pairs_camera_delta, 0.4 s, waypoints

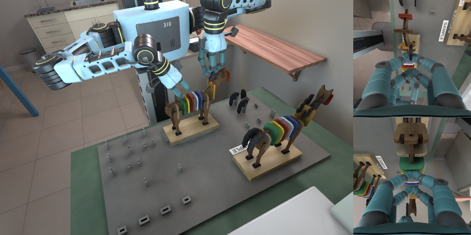R 29 -94 676, 54 45 71, -41 -60 69, 0, tips 18 -3 129, 19 6 129, -19 4 130, -19 -5 129. L 120 -167 637, 6 70 72, 44 62 -65, 0, tips 18 5 130, 19 -10 131, -19 -5 130, -19 4 130. Base. Camera 1419, -7 -73 -68

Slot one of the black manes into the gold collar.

R: position x=+0 y=+4 z=+3 rotation rx=+0.0 ry=+0.0 rz=+0.0 thumb thumb_x=+0 thumb_y=+29 thumb_z=-20 index index_x=+0 index_y=-41 index_z=-35 middle middle_x=+0 middle_y=-39 middle_z=-37 ring ring_x=+0 ring_y=+40 ring_z=-36 | L: position x=+0 y=+5 z=+5 rotation rx=+0.1 ry=-0.2 rz=+0.2 thumb thumb_x=+0 thumb_y=-30 thumb_z=-21 index index_x=+0 index_y=+45 index_z=-39 middle middle_x=+0 middle_y=+39 middle_z=-36 ring ring_x=+0 ring_y=-39 ring_z=-36 | base forward=+0 left=+0 turn_left=+0.0
